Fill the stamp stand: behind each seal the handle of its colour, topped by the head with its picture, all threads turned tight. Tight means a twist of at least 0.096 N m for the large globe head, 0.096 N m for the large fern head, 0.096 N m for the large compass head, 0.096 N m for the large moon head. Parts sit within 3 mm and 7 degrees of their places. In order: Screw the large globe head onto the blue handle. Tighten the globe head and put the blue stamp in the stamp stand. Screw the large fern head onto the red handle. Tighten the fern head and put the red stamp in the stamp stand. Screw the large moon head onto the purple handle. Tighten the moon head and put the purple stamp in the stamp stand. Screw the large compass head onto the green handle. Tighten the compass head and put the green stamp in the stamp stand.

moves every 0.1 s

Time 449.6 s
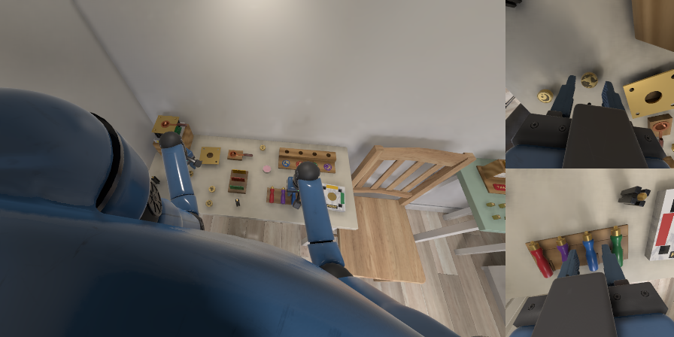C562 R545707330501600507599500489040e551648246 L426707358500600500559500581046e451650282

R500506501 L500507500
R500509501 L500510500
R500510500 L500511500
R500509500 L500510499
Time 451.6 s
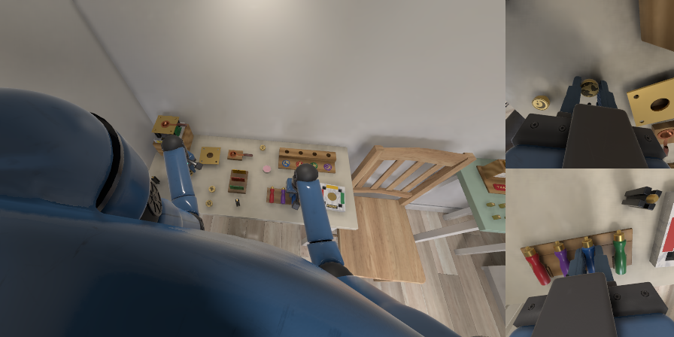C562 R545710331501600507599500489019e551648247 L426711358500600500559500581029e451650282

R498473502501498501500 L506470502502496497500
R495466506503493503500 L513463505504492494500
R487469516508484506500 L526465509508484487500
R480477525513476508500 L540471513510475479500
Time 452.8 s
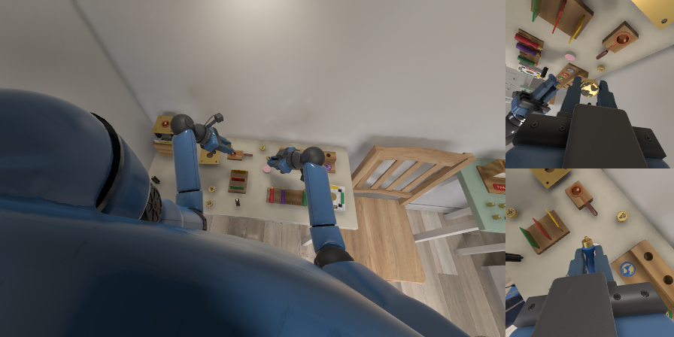C562 R519688359450577539556495582019e551645257 L476676369558580515466507594029e453650284

R475497523522483506500 L545481502470487486500
R481498517517487505500 L544487500471490490500
R487498511512491503500 L539500498479493494500
R492499506507495501500 L534513497488496497500
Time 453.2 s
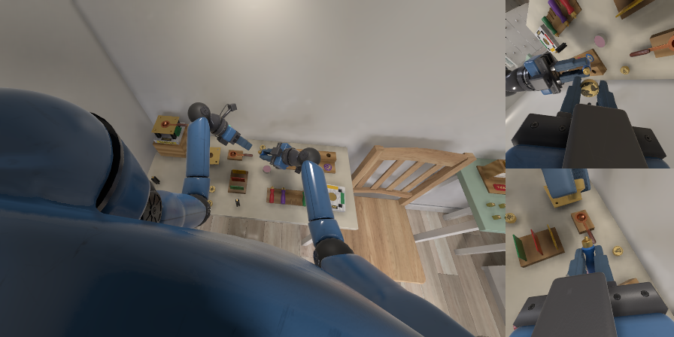C562 R511687367436562545539475589019e551643261 L495672369569573494457547577029e455647294

R496499502503498500500 L524515497495498498500
R499499500501499500500 L513511498
L505506499
hold
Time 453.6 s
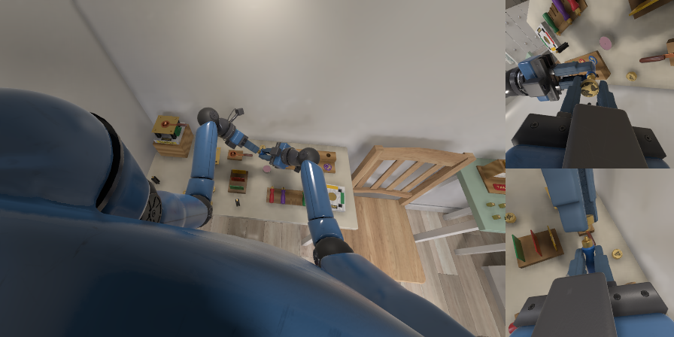C562 R510686368435560546537473589019e551642262 L502677369570571492456552574029e456647294

L500500500
hold
L500500500
L501503500
L502506500
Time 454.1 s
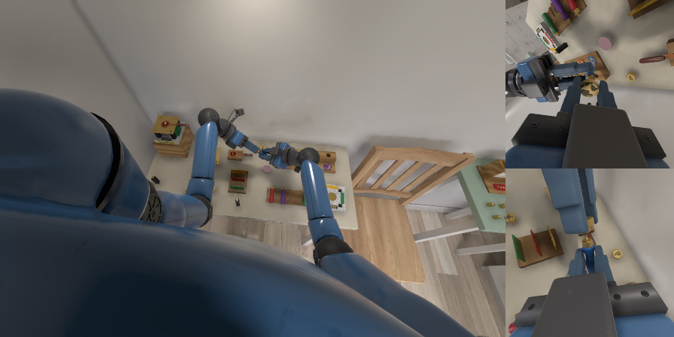C562 R510686368435560546537473589019e551642262 L502677369570571492456551574029e456647294

L503505500
L503503500
L503503499
L503503499504502500500
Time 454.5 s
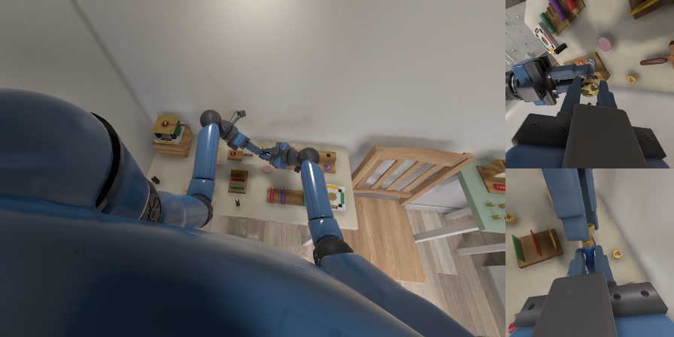C562 R510687368435560546537473589019e551642262 L504680368570571492456551574029e457648294

L502502499518517499500
L501501500533533497500
L501500500540541497500
L501500500541542497500
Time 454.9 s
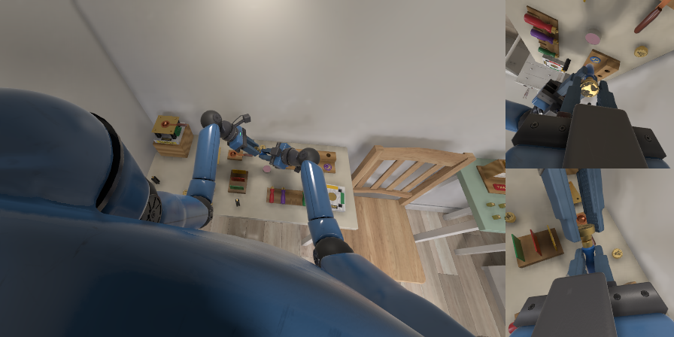C562 R510687368435560546537473589019e551643262 L504680369569572493503507600029e457648293

L501500499541542496500
L501501499542542496500
L501500499541542496500
L501500499541542497500
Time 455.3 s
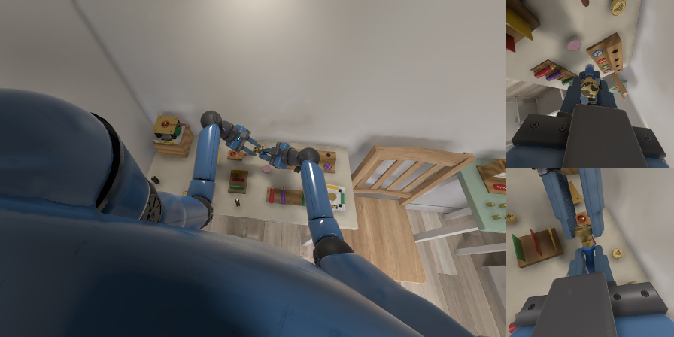C562 R510687368435560546537473589019e551643262 L504680369570571494557450565029e457648293

L501501499541542497500
L501501499541542496500
L500501499541542497500
L500500499541542497500
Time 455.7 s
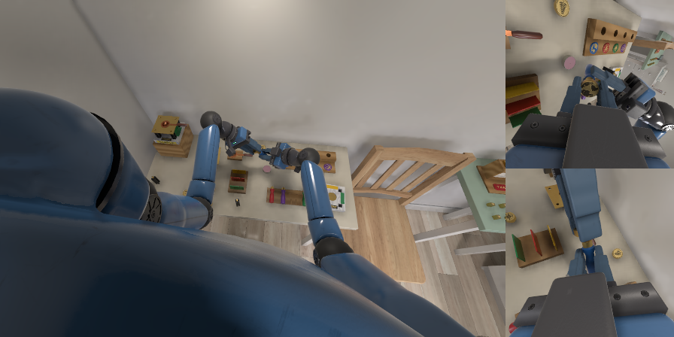C562 R510687368435560546537473589019e551643262 L504680369570571494569430481029e457648293

L500500499541543497500
L500500499541542497500
L500500499541542497500
L499500499542542497500
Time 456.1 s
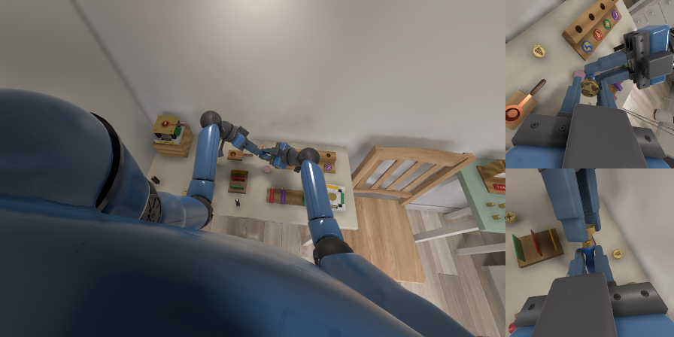C562 R510687368434560546537473589019e551642262 L504680368570571493536457417029e457648293

L499500500542542497500
L499499500541542497500
L499499500541542497500
L499499500542542497500
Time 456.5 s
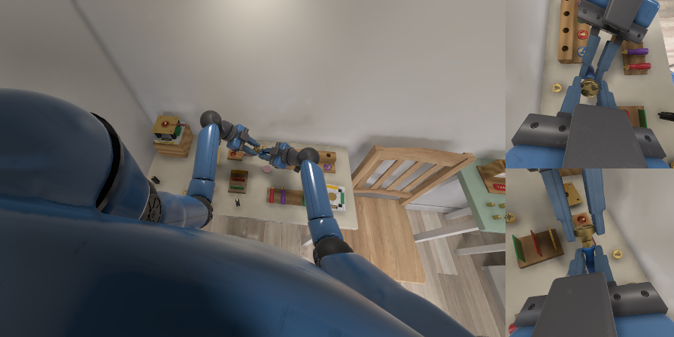C562 R509686368434560546537473589019e551642262 L504680368570571493467524409029e457648293

L498499500541542497500
L498499500538539497500
L499499500524524498500
hold
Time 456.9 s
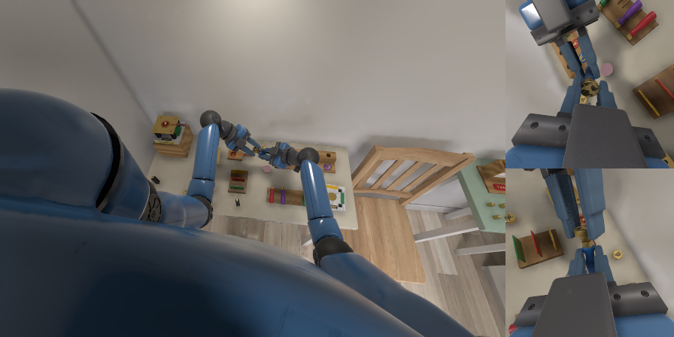C562 R509686368434560546537473589019e551642262 L504680368570571493436559451029e457648293

L499499500501502500500
hold
hold
L499499500500499500510
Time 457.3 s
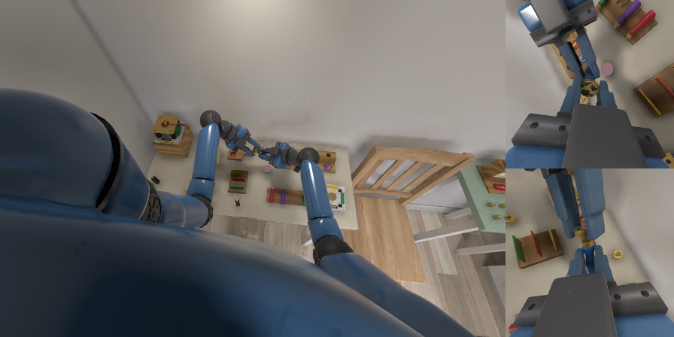C562 R509686368434560546537473589019e551642262 L504680368570571492435559452029e457648294

L499499500500499500508
hold
hold
L499499500497497501500
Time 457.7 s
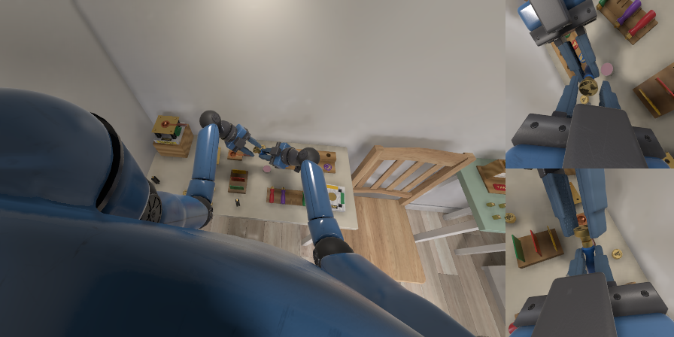C562 R510686368435560546537473589019e551642262 L504680368570571493436559451037e457648293

L500499500482482502500
L501499500467466503500
L501500500460460504500
L500500499459459504500
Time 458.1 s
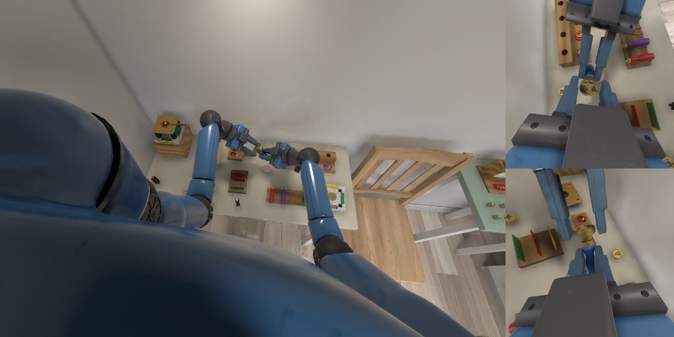C562 R510686368435560546537473589019e551642262 L504680368570571493470519406037e457648294

L500500500459458504500
L500500500459458504500
L501499500459458504500
L501499499459458504500
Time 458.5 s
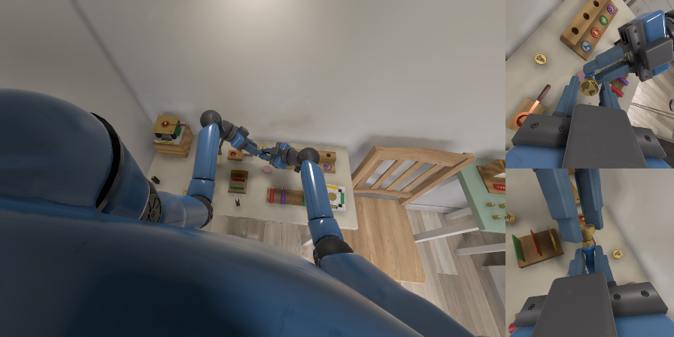C562 R510687368435560546537473589019e551642262 L504679368570571493533460415037e457648293

L500500499459458503500
L500500500459458503500
L500500500459458504500
L500499500459458504500
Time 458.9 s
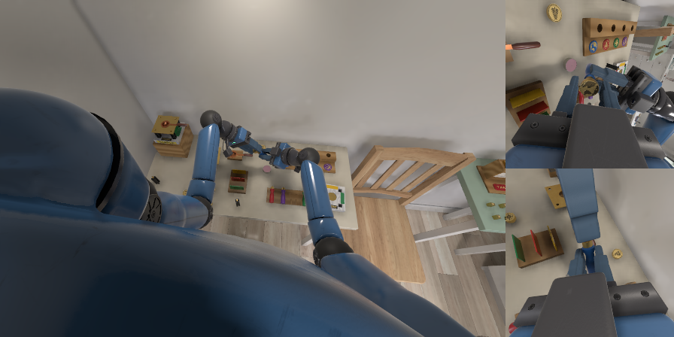C562 R510687368435560546537473589019e551642262 L504680368570571493568431476037e457648293

L500499499459458503500
L500500499459458503500
L500500500458458504500
L500500500458458504500
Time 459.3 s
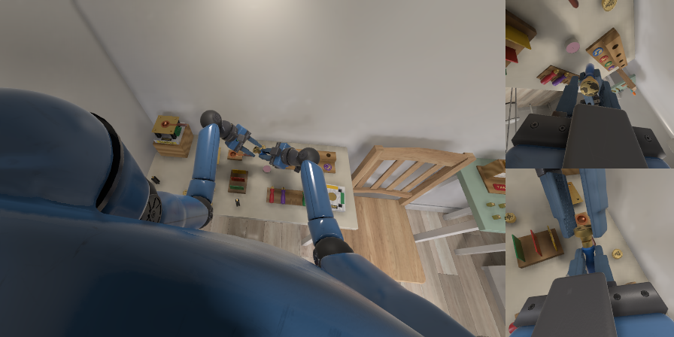C562 R510687368435560546537473589019e551642262 L504679368570571493555454570037e457648293

L500500500459458503500
L500500500459458503500
L500499500459458504500
L500499499459458504500
